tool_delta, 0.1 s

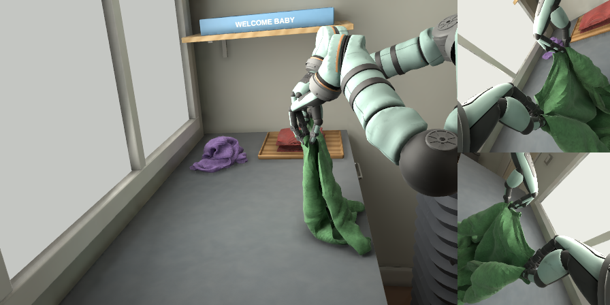R 170 269 999, 0 100 0, -89 0 -45, 0, tips 12 27 104, 17 37 103, 6 38 104. L 143 271 845, 0 100 0, 77 0 -64, 0, tips 13 -26 104, 18 -38 104, 5 -39 105. Base. Camera 1290, -3 32 95, 100 9 0

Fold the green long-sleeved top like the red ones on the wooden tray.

R489514519499500500500t502520493i499489494m499495497 L492485521500500499499t503478492i497512494m499507496
